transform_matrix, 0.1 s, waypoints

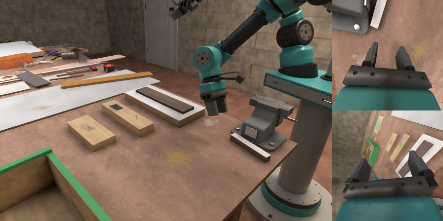R 644 -369 426, 90 -1 -45, -31 -73 -61, 94. L 680 13 109, 0 44 -90, 95 27 14, 47. Camera 1158 551 471, -40 -79 -46, -89 46 -1
right matrix: 0.320 -0.311 0.895 0.644 -0.688 -0.725 -0.006 -0.369 0.651 -0.614 -0.446 0.426; gripper: 0.094
left matrix: -0.304 0.953 0.004 0.680 0.854 0.271 0.444 0.013 0.422 0.138 -0.896 0.109; gripper: 0.047

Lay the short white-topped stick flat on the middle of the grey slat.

right matrix: 0.327 -0.317 0.890 0.644 -0.690 -0.724 -0.005 -0.368 0.646 -0.613 -0.455 0.426
left matrix: -0.684 0.705 -0.187 0.670 0.636 0.702 0.322 0.045 0.358 0.101 -0.928 0.109
